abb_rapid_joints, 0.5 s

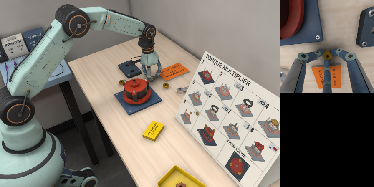R joints -9 39 75 -2 56 -43, 573 96 18, 1 0 -100, 60 80 0, 24, tips 0 -19 148, 18 10 148, -18 10 148. Torso joints 228. Base. Camera 122 -908 791, 27 74 -62, 89 -44 -14
MoveAbsJ [-9.4,38.9,75.4,-2.3,55.7,-42.9], vmax, fine, tool0;
g_MoveTo 24.0;
Set_thumb [0.0,-19.2,147.8];
Set_index [17.6,10.1,147.8];
Set_middle [-17.7,10.2,147.6];
Set_torso [227.7];
Set_base [0.0,0.0,0.0];

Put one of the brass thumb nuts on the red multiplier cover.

g_MoveTo 6.1;
Set_thumb [0.0,4.9,133.4];
Set_index [-12.6,-6.9,126.1];
Set_middle [11.7,-6.8,126.5];
